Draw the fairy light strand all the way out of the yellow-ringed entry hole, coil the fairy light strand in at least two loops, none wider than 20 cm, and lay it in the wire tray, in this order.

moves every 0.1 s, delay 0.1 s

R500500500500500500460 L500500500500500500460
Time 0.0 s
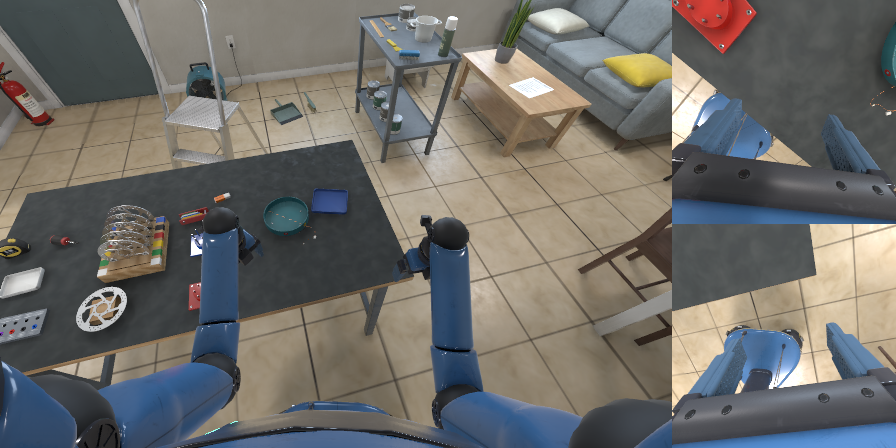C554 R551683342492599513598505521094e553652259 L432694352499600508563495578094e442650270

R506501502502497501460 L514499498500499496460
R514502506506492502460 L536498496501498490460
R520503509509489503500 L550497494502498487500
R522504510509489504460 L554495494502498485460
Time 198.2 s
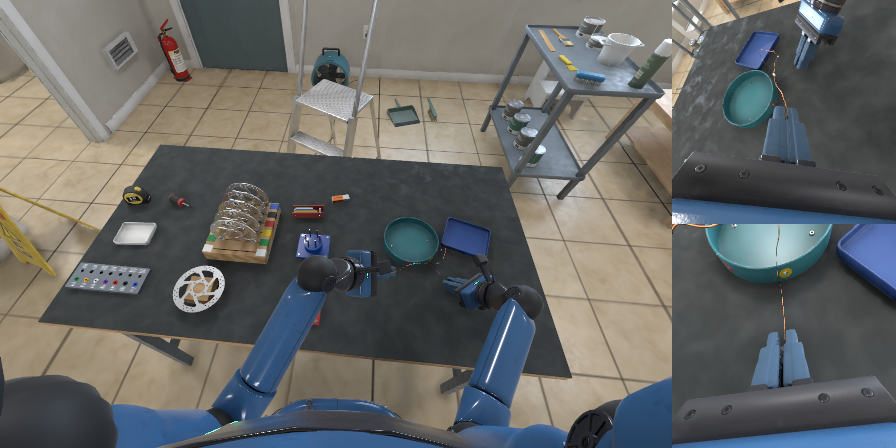C553 R578701345465576555584500554008e554655247 L530662334571561535499551414002e447655252

hold
hold
hold
hold
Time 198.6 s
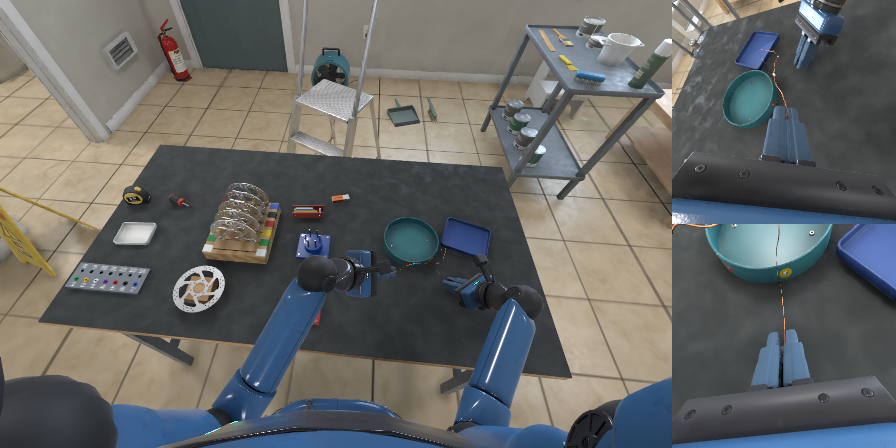C553 R578701345465576555584500554008e554655247 L530662334571561535499551414002e447655252

hold
hold
hold
hold
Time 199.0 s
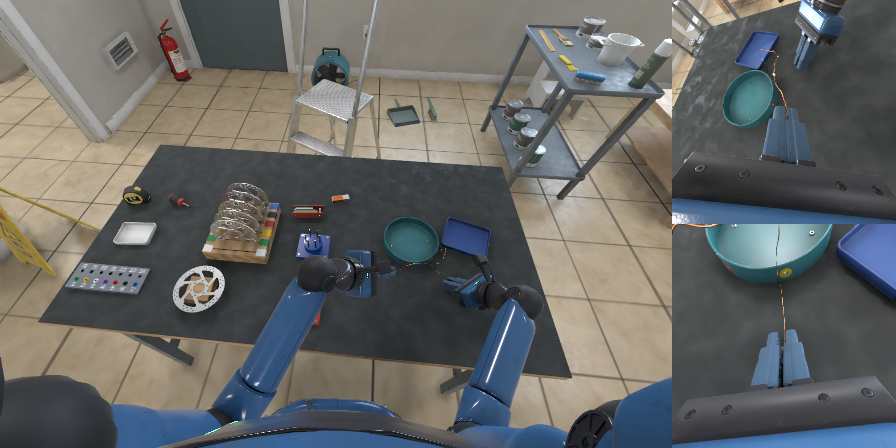C553 R578701345465576555584500554008e554655247 L530662334571561535499551414002e447655252

hold
hold
hold
hold
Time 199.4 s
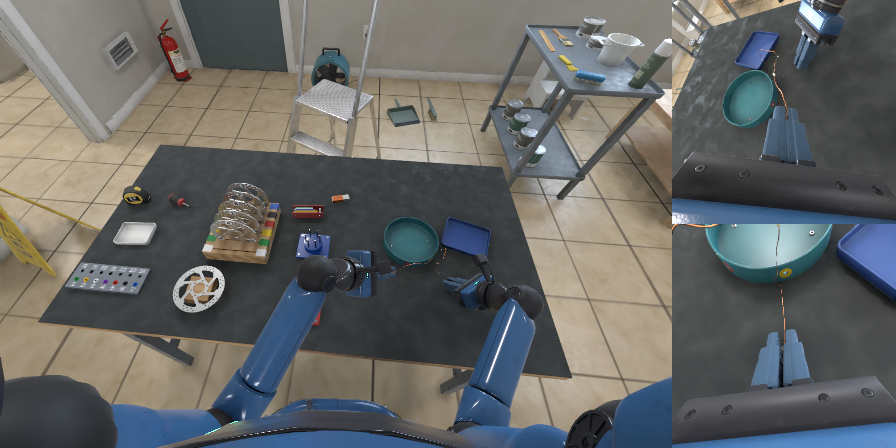C553 R578701345465576555584500554008e554655247 L530662334571561535499551414002e447655252

hold
hold
hold
hold
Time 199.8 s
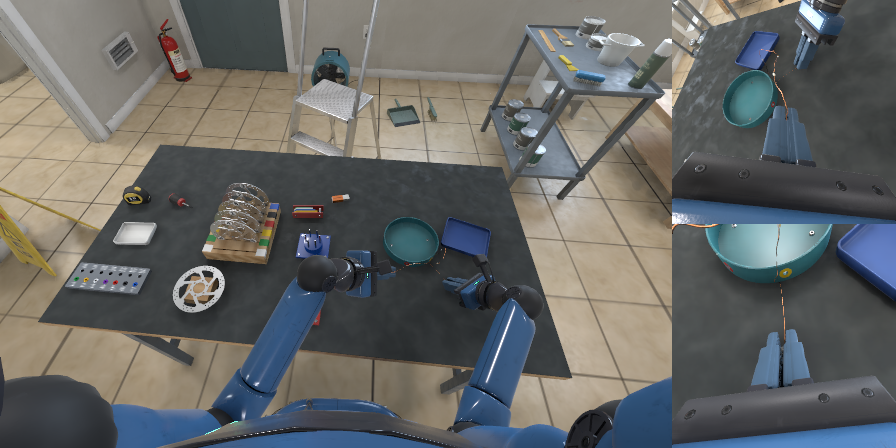C553 R578701345465576555584500554008e554655247 L530662334571561535499551414002e447655252

hold
hold
hold
hold
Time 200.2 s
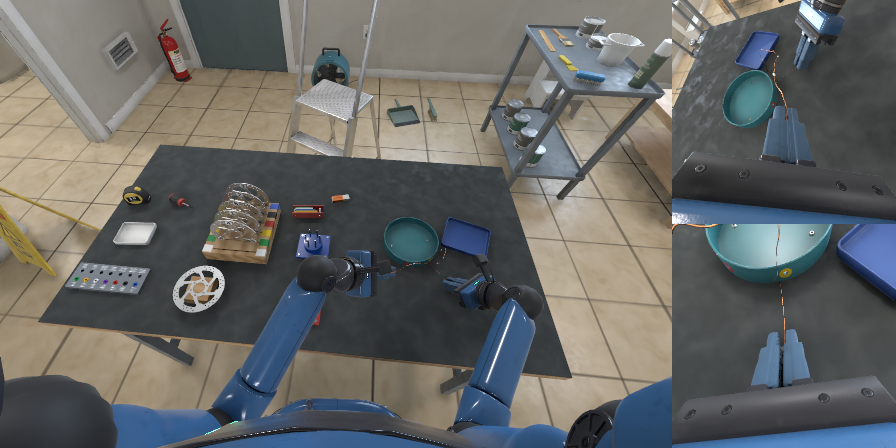C553 R578701345465576555584500554008e554655247 L530662334571561535499551414002e447655252

hold
hold
hold
hold
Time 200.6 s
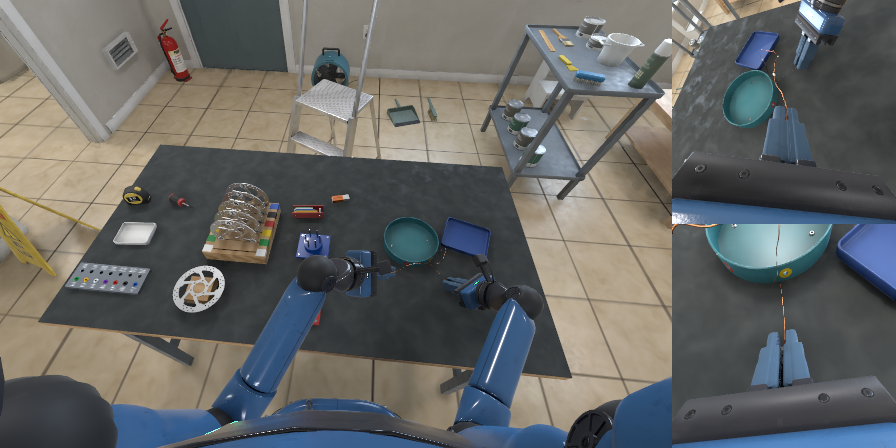C553 R578701345465576555584500554008e554655247 L530662334571561535499551414002e447655252

hold
hold
hold
hold
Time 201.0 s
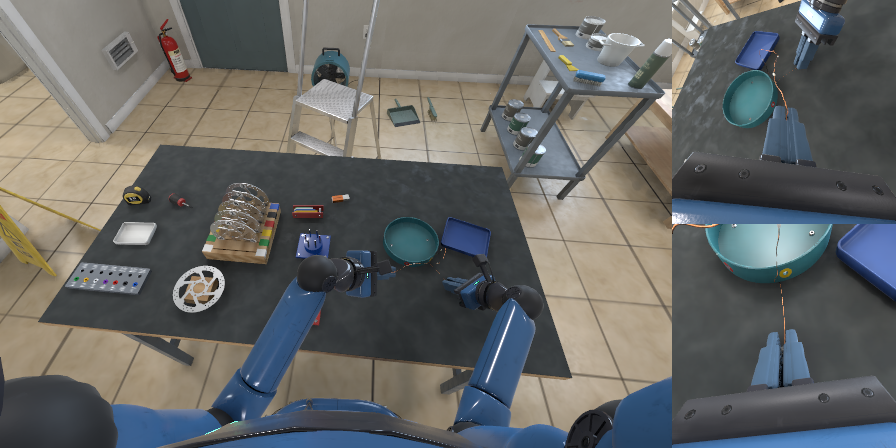C553 R578701345465576555584500554008e554655247 L530662334571561535499551414002e447655252

hold
hold
hold
hold
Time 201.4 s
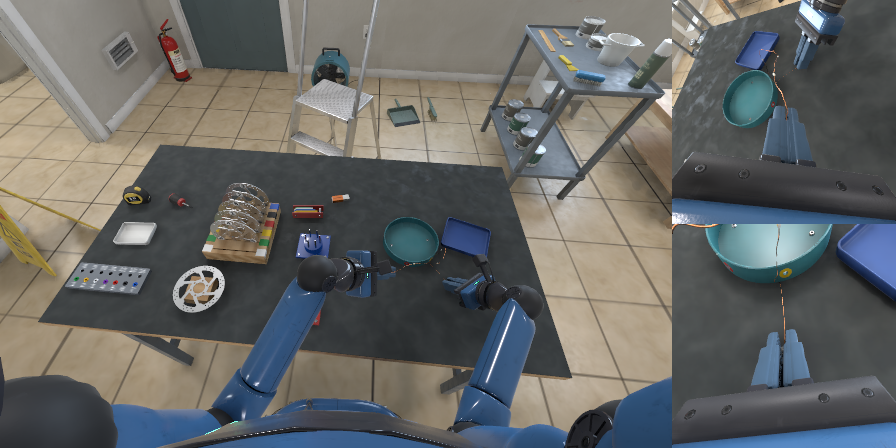C553 R578701345465576555584500554008e554655247 L530662334571561535499551414002e447655252

hold
hold
hold
hold
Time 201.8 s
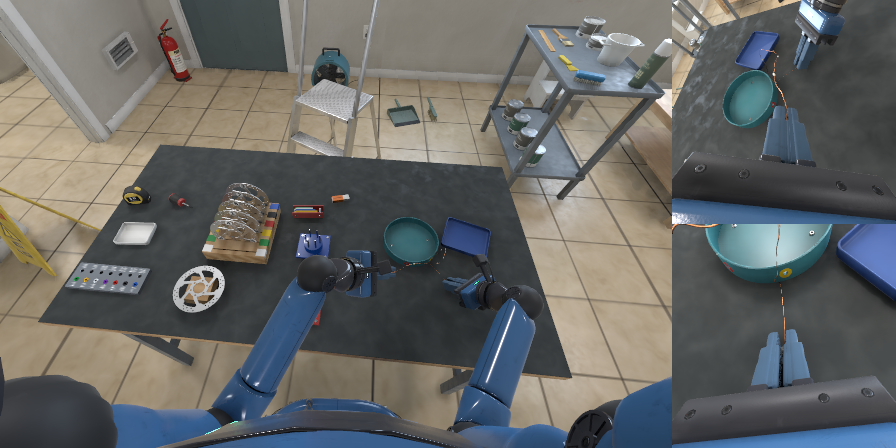C553 R578701345465576555584500554008e554655247 L530662334571561535499551414002e447655252

hold
hold
hold
hold
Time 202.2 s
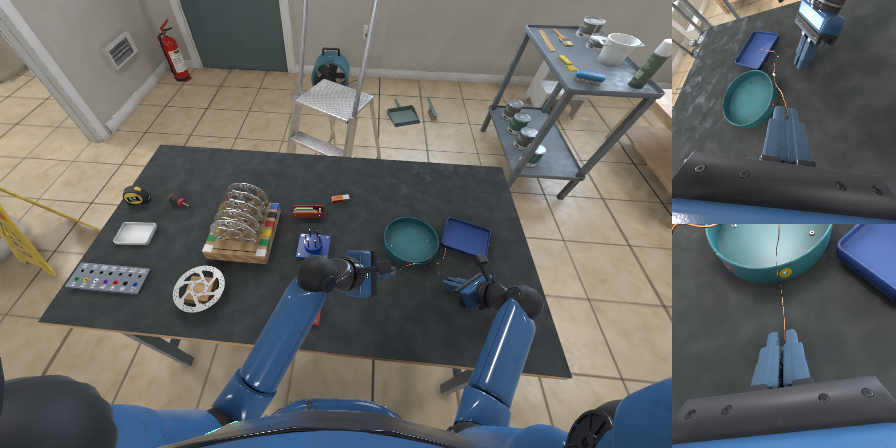C553 R578701345465576555584500554008e554655247 L530662334571561535499551414002e447655252

hold
R500500500500500500522 L497497505493499497500
L493495509486497494500
L492494512483496493500
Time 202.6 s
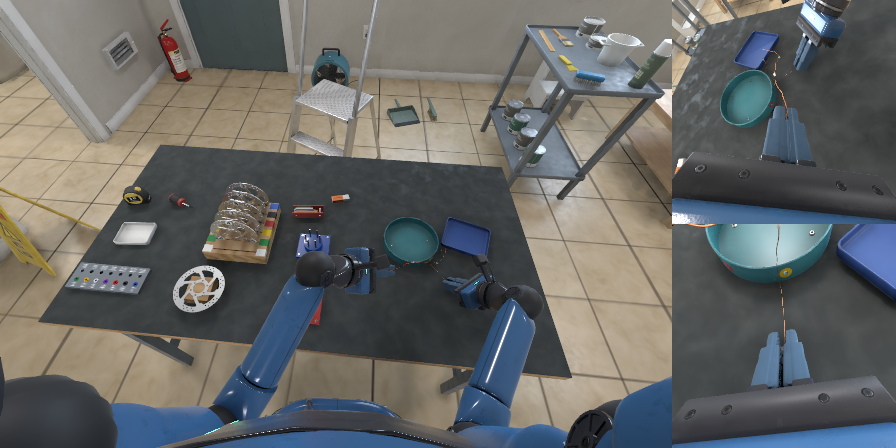C553 R578701345465576555584500554008e554655247 L529662336572561532502544410002e448655253

L492494512483496493500
L492494511483496493500
R500497499500499500500 L492493511484496493500
R502488496503495502500 L493493511484496493500
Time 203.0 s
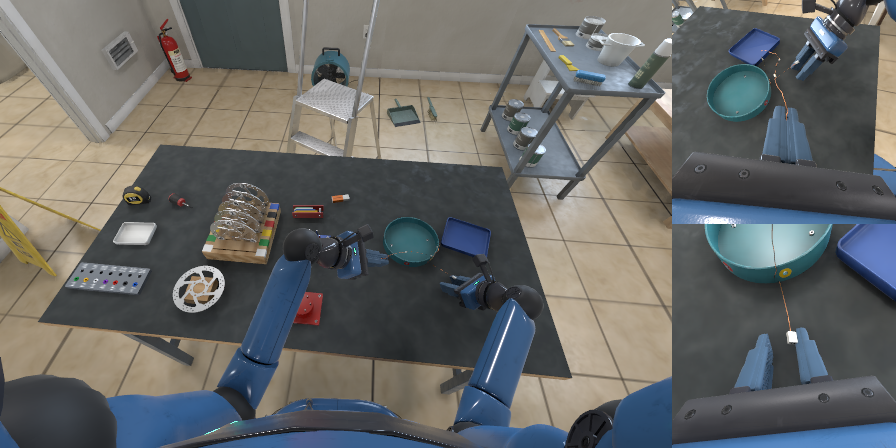C553 R578701345465576554584500554030e554655246 L526659341578560520511519402002e450654260

R503480493506490504500 L492493511483496493500
R503479494507488506500 L492493511483496493500
R503482498508488508500 L493493512484496493500
R503484502508488509500 L493493512484496493500
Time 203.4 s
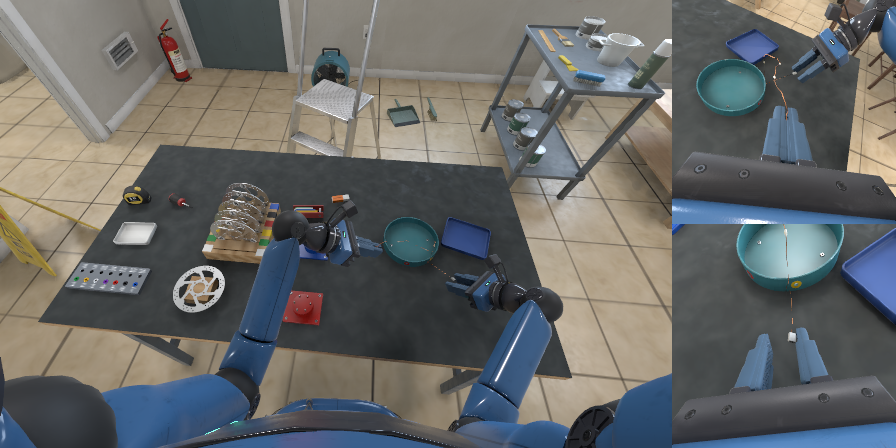C553 R579693343452568555576500565030e556655248 L522656346583555511518492402002e451653267

R502485505508487509500 L492493512484496493500
R501485506508487509500 L492493511483496493500
R499485506508488509500 L492493511483496493500
R494484506508488509500 L492492512484496493500
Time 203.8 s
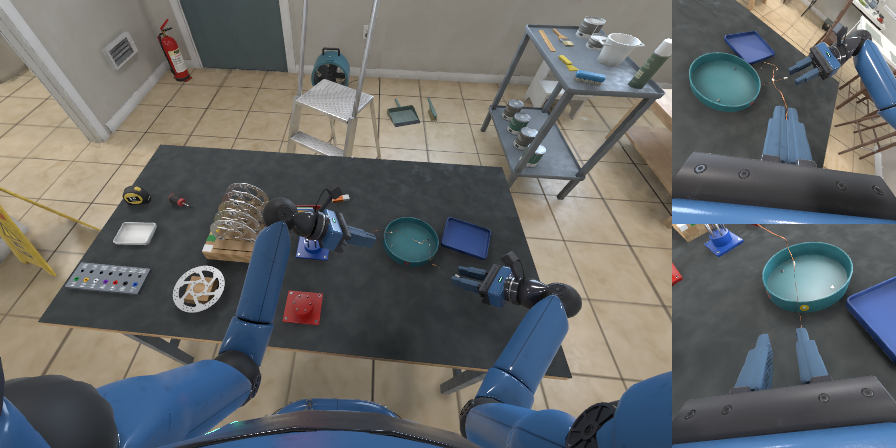C553 R580687345433554552562501579030e563654256 L519653351588547503521465409002e451651274

R489484506507487509500 L492492512484496493500
R484484508505487508500 L492492512484496493500
R480482510504488508500 L493493511485496493500
R478481511504488508500 L495495508491498495500
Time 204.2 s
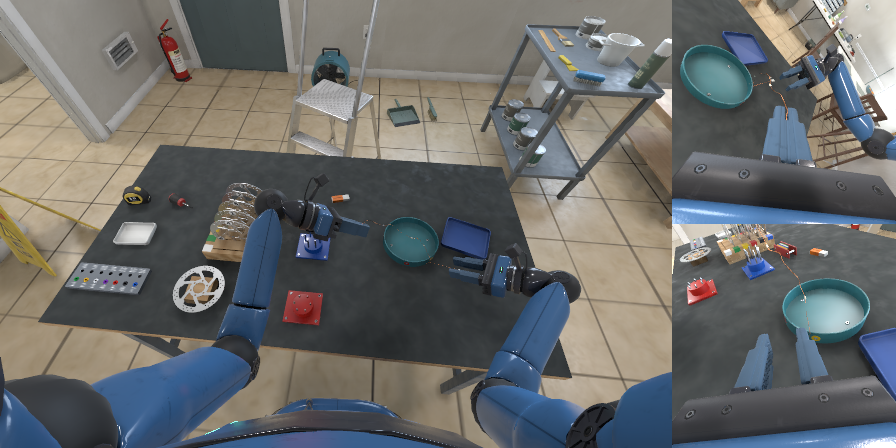C553 R574680348418539542546500589030e569652263 L515650356593537498521442421002e450649280

R479482510503488507500 L498499502497499498500
R487488506502493504500
hold
R499499499 L501499499
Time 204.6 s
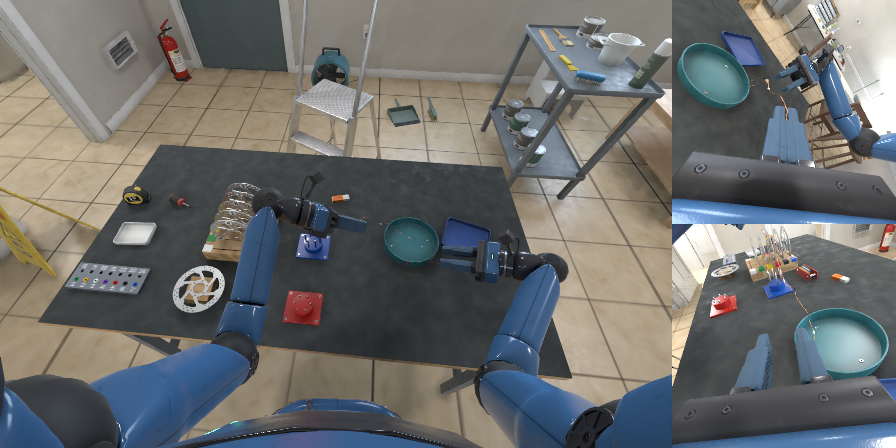C553 R567674352410531532533500594030e572650269 L515649357594534498521437425002e449648281

hold
R500500500
hold
hold
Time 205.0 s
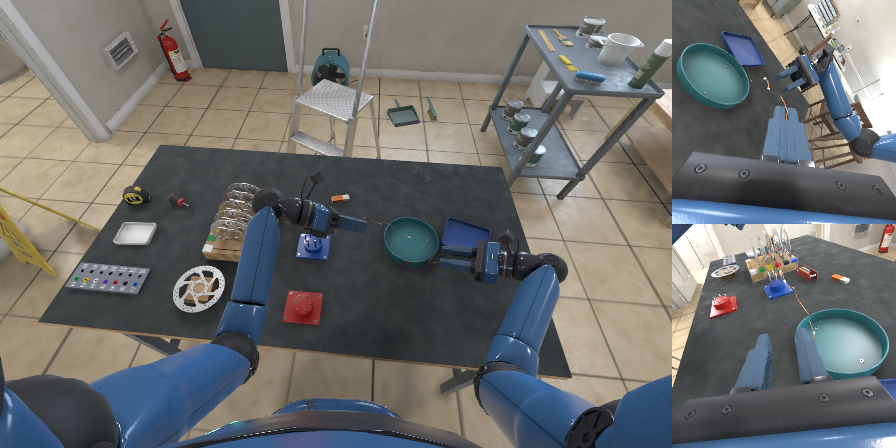C553 R567674352410531532534499594030e571650269 L515649357594534498521437425002e449649282

hold
hold
hold
hold
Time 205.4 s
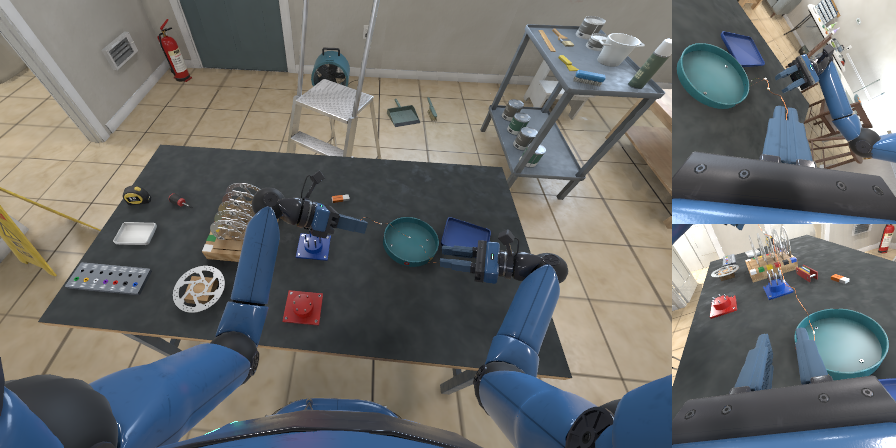C553 R567674352410531532534499594030e571650269 L515649357594534498521437425002e449648282

hold
hold
hold
hold
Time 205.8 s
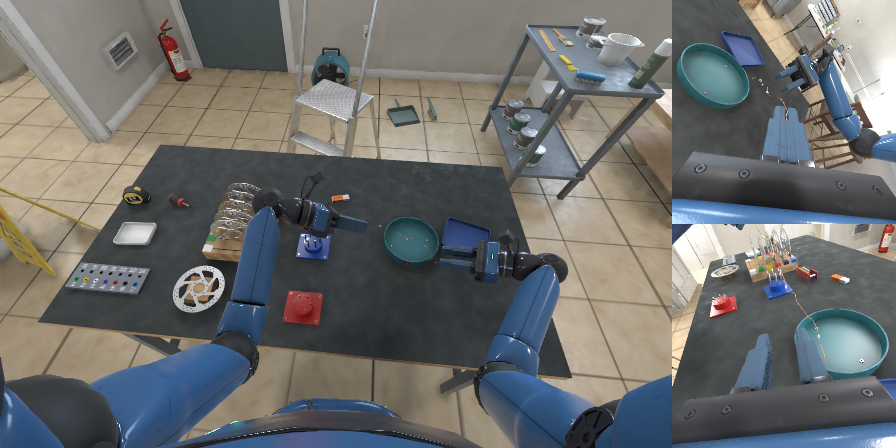C553 R567674352410531532534499594030e572650269 L515649357594534498521437425002e449648282

hold
hold
hold
hold
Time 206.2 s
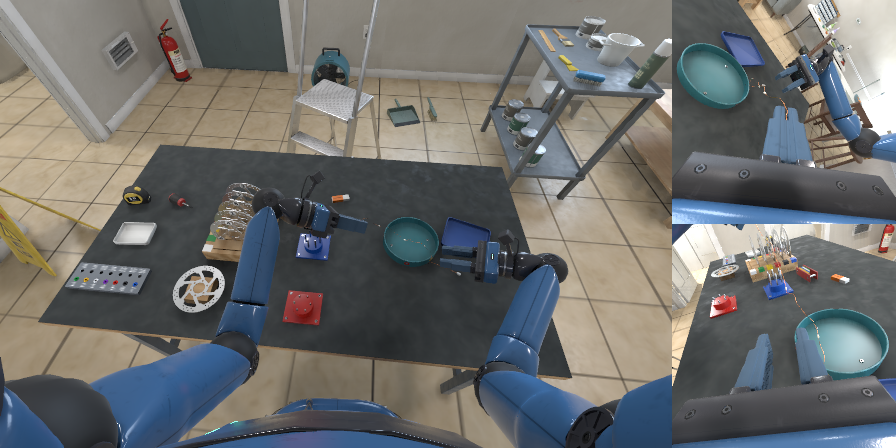C553 R567674352410531532534499594030e572650269 L515649357594534498521437425002e449648282

hold
hold
hold
hold
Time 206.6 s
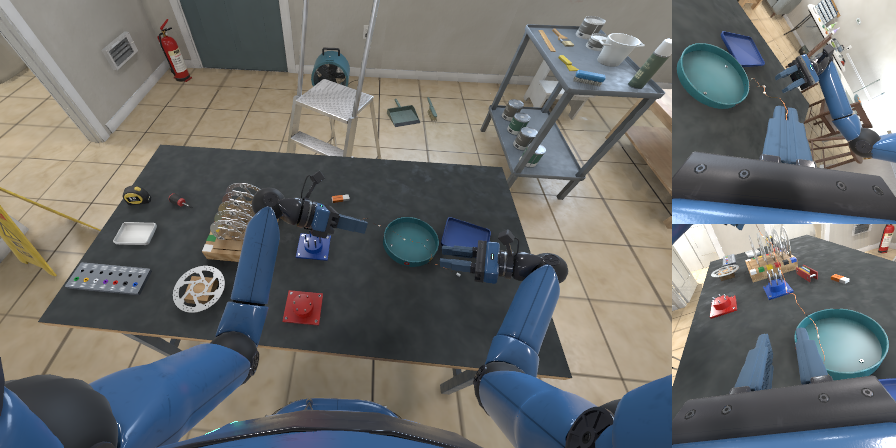C553 R567674352410531532534499594030e572650269 L515649357594534498521437425002e449648282

hold
hold
hold
hold
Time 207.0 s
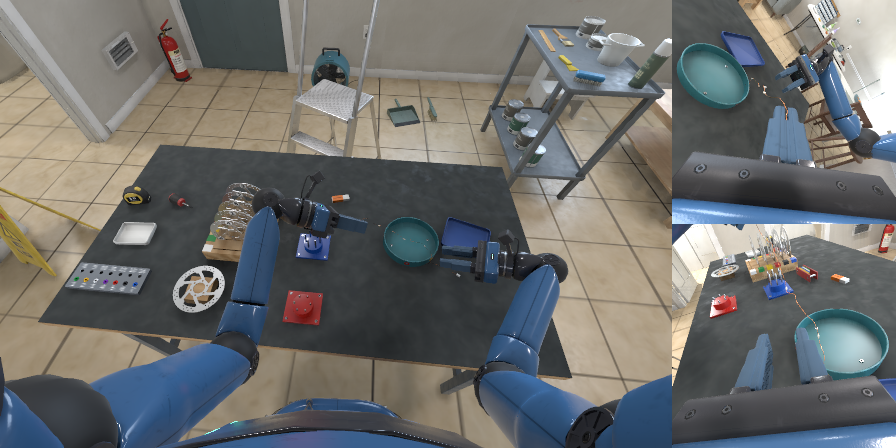C553 R567674352410531532534499594030e572650269 L515649357594534498521437425002e449648282

hold
hold
hold
hold
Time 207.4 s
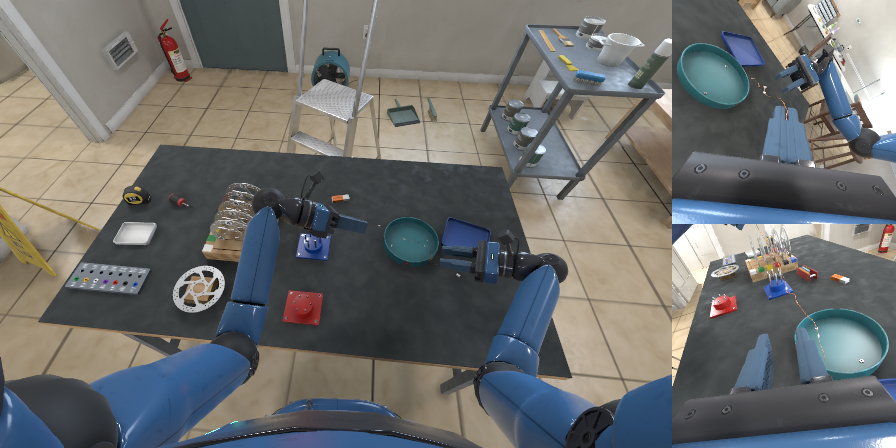C553 R567674352410531532534499594030e572650269 L515649357594534498521437425002e449648282

hold
hold
hold
hold
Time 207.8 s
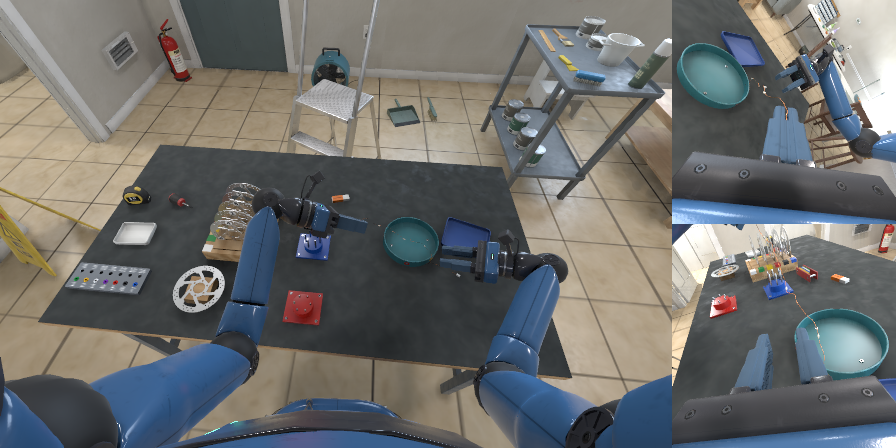C553 R567674352410531532534499594030e572650269 L515649357594534498521437425002e449648282

hold
hold
hold
hold
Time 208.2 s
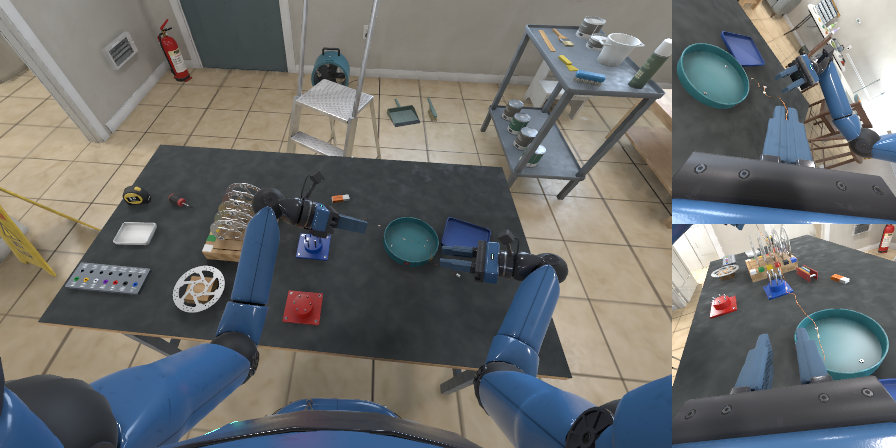C553 R567674352410531532534499594030e572650269 L515649357594534498521437425002e449648282

hold
hold
hold
hold
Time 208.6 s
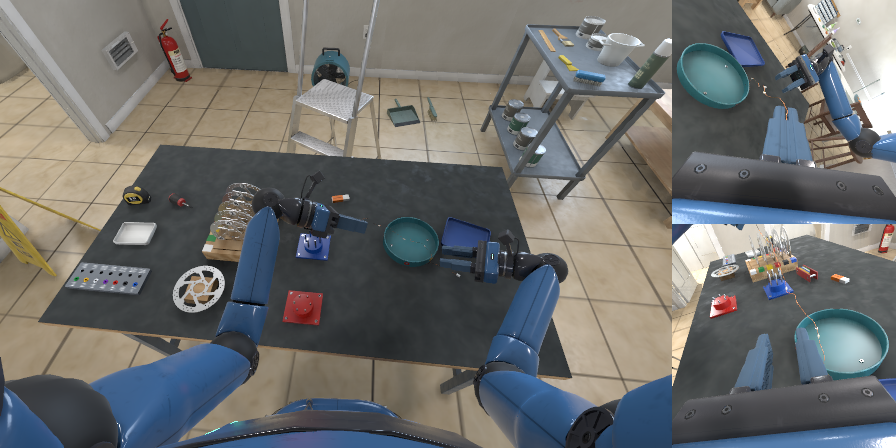C553 R567674352410531532534499594030e572650269 L515649357594534498521437425002e449648282

hold
hold
hold
hold
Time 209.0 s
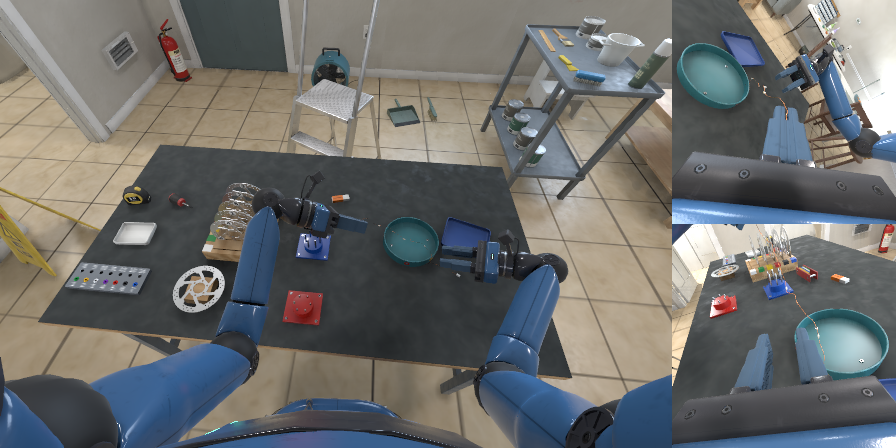C553 R567674352410531532534499594030e572650269 L515649357594534498521437425002e449648282

hold
hold
hold
hold
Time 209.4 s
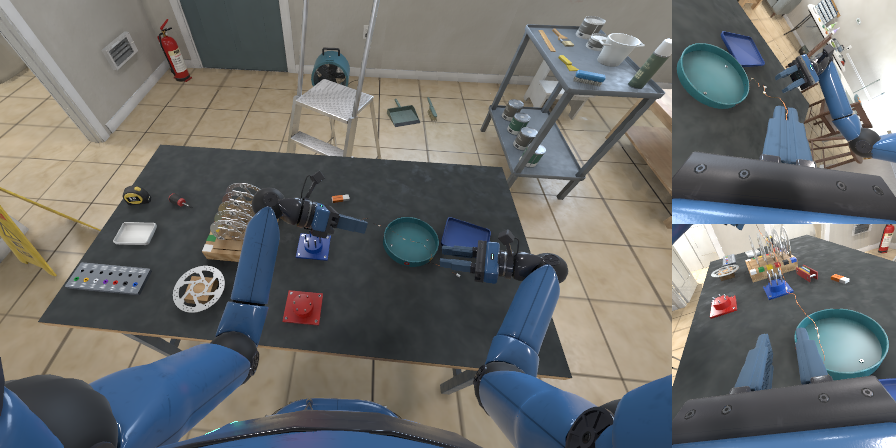C553 R567674352410531532534499594030e572650269 L515649357594534498521437425002e449648282

hold
hold
hold
hold
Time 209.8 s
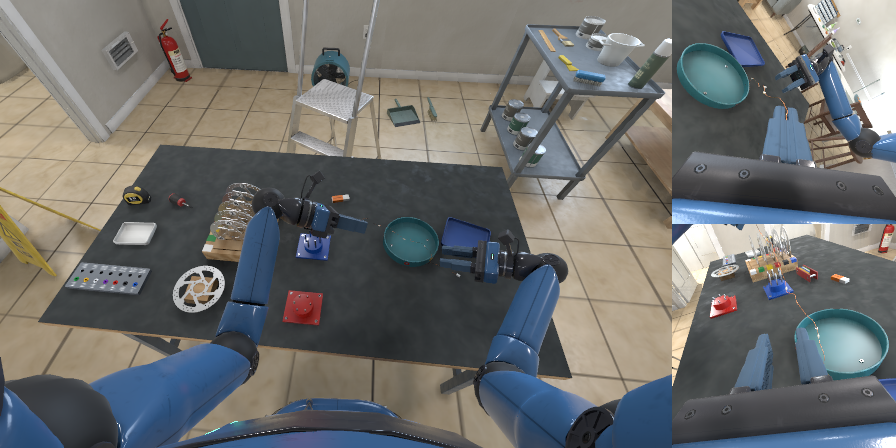C553 R567674352410531532534499594030e572650269 L515649357594534498521437425002e449648282

hold
hold
hold
hold
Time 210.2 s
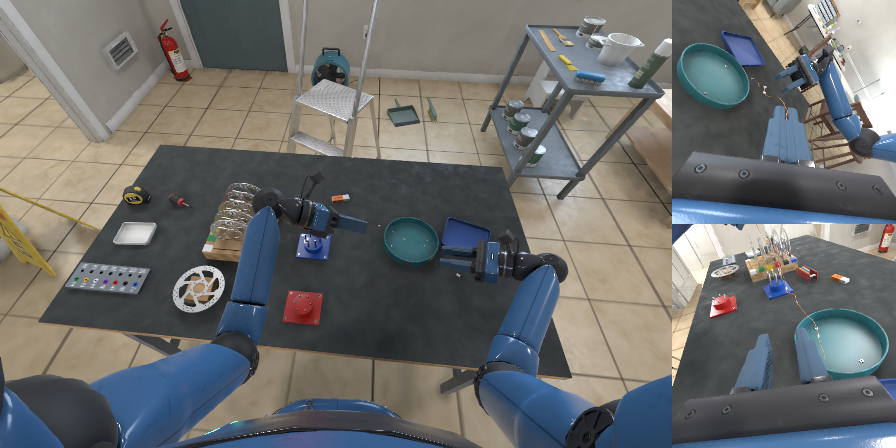C553 R567674352410531532534499594030e572650269 L515649357594534498521437425002e449648282

hold
hold
hold
hold
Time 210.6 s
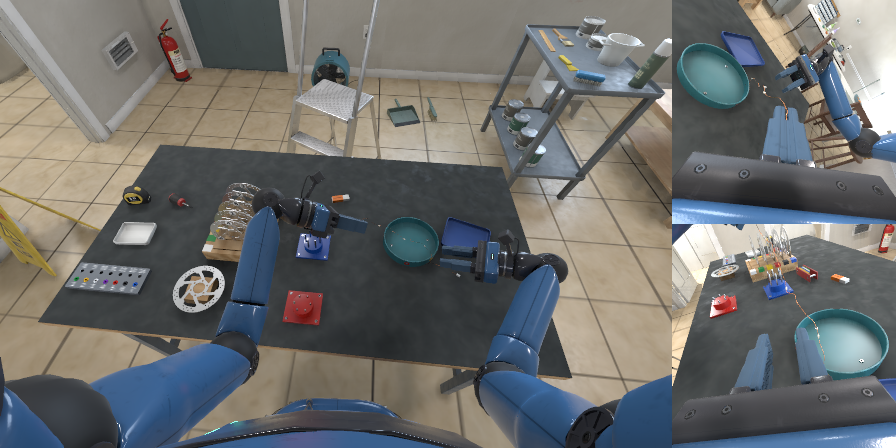C553 R567674352410531532534499594030e572650269 L515649357594534498521437425002e449648282

hold
hold
hold
hold
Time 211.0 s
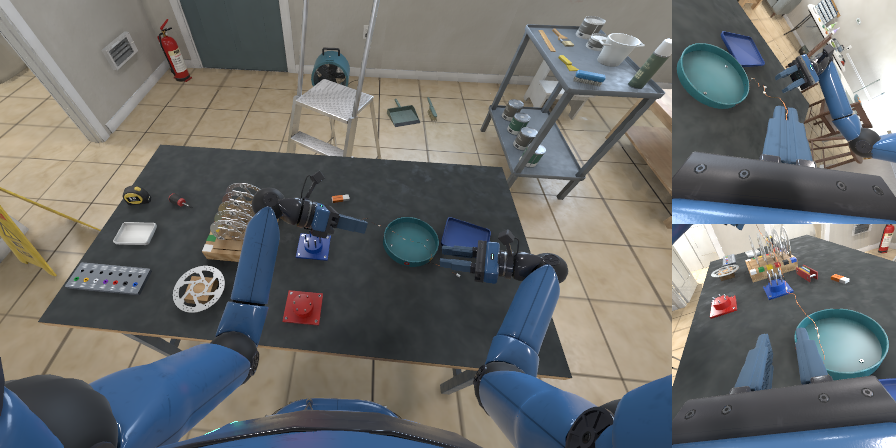C553 R567674352410531532534499594030e572650269 L515649357594534498521437425002e449648282

hold
hold
hold
hold
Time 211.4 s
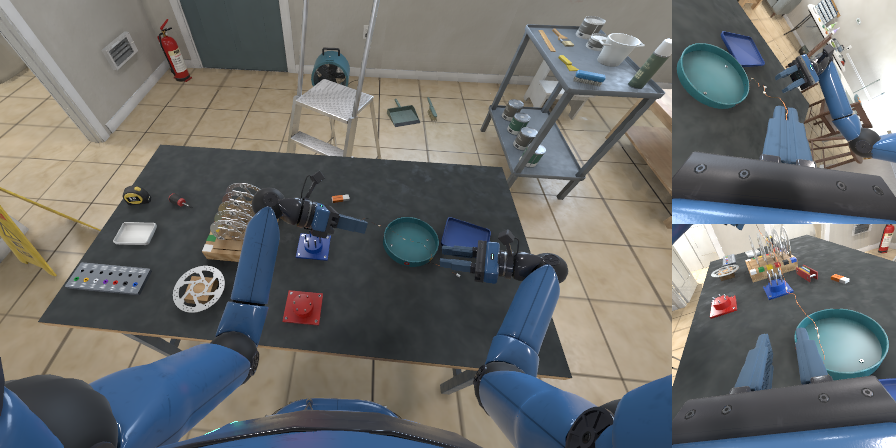C553 R567674352410531532534499594030e572650269 L515649357594534498521437425002e449648282

hold
hold
hold
hold
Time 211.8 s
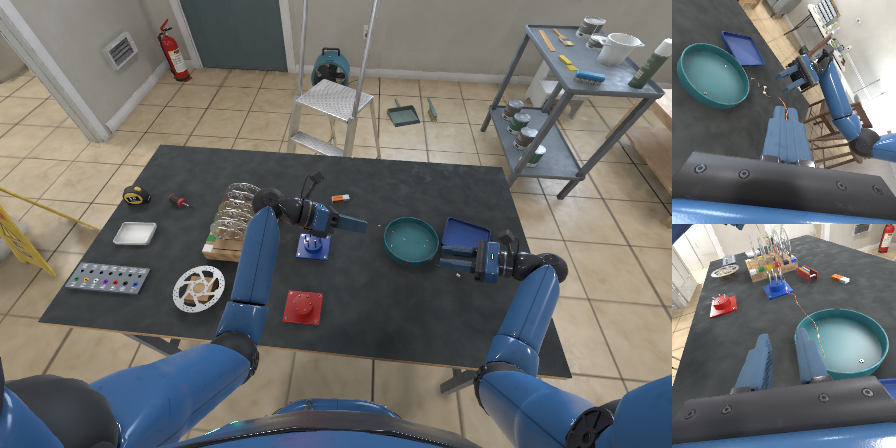C553 R567674352410531532534499594030e572650269 L515649357594534498521437425002e449648282

hold
hold
hold
hold
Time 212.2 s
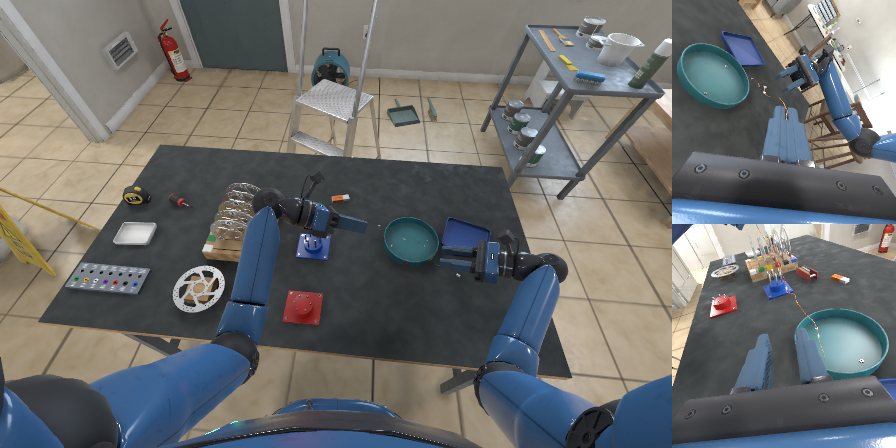C553 R567674352410531532534499594030e572650269 L515649357594534498521437425002e449648282

hold
hold
hold
hold
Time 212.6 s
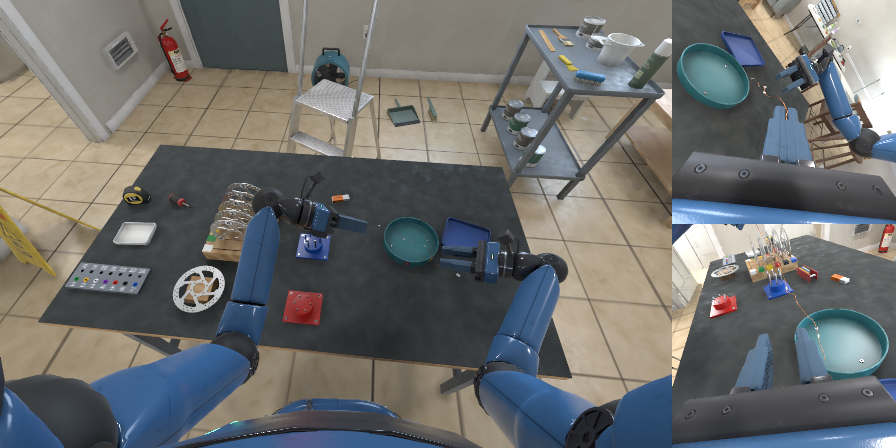C553 R567674352410531532534499594030e572650269 L515649357594534498521437425002e449648282

hold
hold
hold
hold
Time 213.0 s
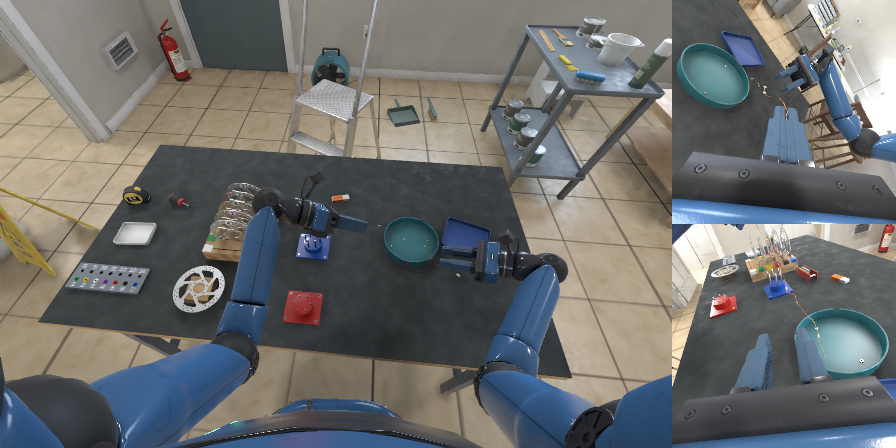C553 R567674352410531532534499594030e572650269 L515649357594534498521437425002e449648282

hold
hold
hold
hold
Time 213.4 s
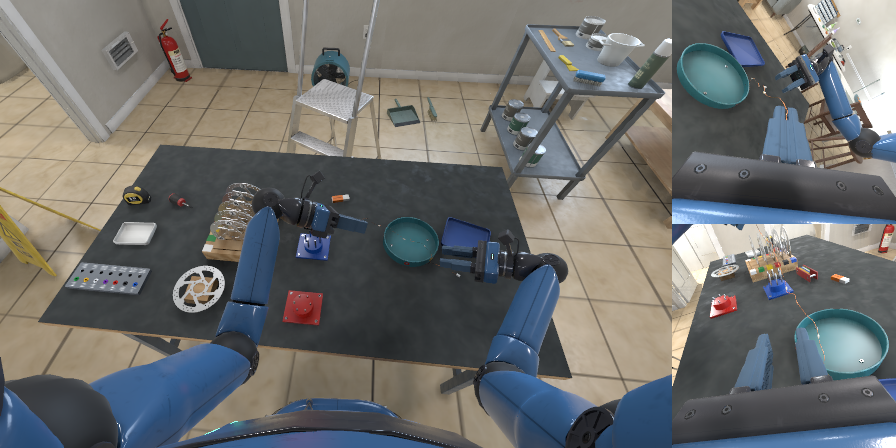C553 R567674352410531532534499594030e572650269 L515649357594534498521437425002e449648282

hold
hold
hold
hold
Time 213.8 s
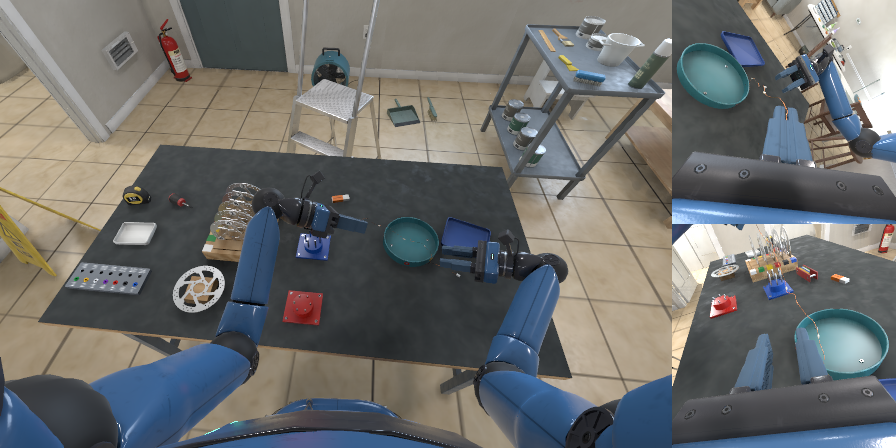C553 R567674352410531532534499594030e572650269 L515649357594534498521437425002e449648282

hold
hold
hold
hold
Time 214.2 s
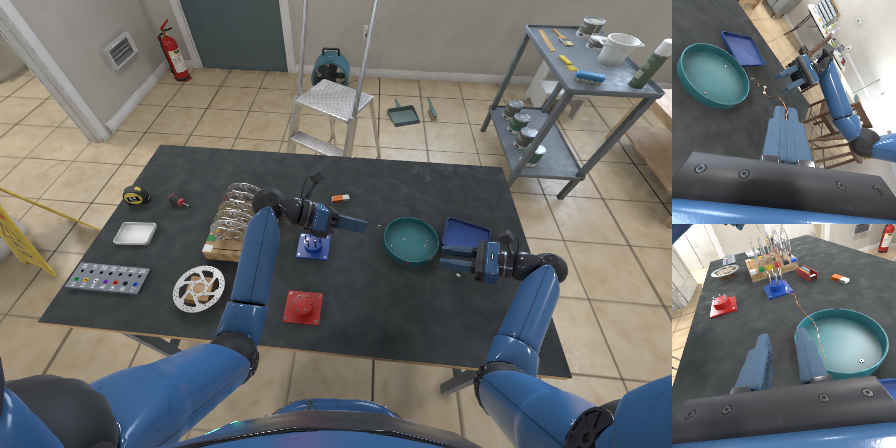C553 R567674352410531532534499594030e572650269 L515649357594534498521437425002e449648282

R490496504505497502500
R480492509510495504500
R477490510512495505500
R478490510512495505500
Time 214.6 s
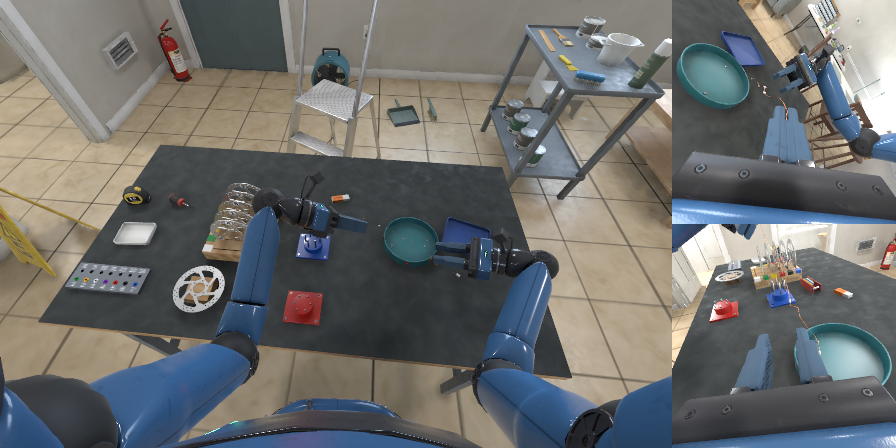C553 R561672354408524530529492595030e571650271 L515649357594534498521437425002e449649282

R480491509511495504500
R482492508509496504500
R484493507508497504500
R485494506508497503500
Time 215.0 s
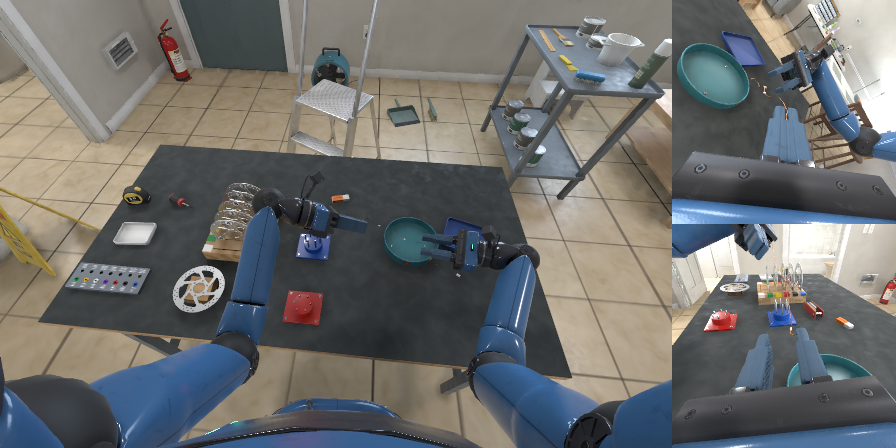C553 R553668358405514527524478595030e570649273 L515649357594534498521437425002e449648282

R486494506508496503500
R487494505507497503500
R493496503
hold
